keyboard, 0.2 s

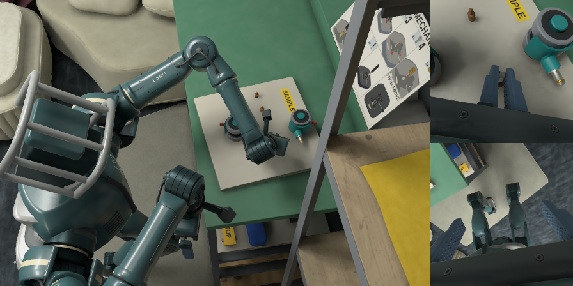R -83 1047 444, 0 100 0, -11 0 -99, 110. L 135 1282 838, 24 71 66, 94 1 -35, 9. Base. Camera 1337, -3 84 54, 100 3 0

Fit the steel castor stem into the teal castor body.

L> a1 r26 w1 k1 q1 x9
